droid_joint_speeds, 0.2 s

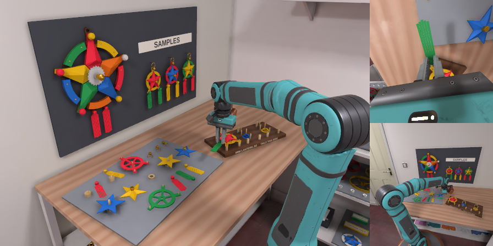R joints 47 -13 119 0 74 48, 368 -326 100, 0 0 -100, 100 -9 0, 12. Camera 85 719 708, 36 -82 -44, -92 -39 -1

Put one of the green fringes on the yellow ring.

[0.06, 0.04, -0.04, 0.01, 0.03, -0.77, 0.92]
